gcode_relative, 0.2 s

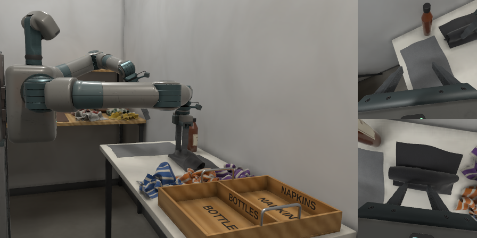R 662 -115 61, 0 0 -100, -3 -100 0, 64. L 592 184 180, 43 -1 -90, -25 -96 -11, 100. Base. Camera 32 -1506 445, 40 90 -16, 92 -40 4

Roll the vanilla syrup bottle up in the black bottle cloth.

T1 G91 G1 X1.3 Y0.1 Z-0.7
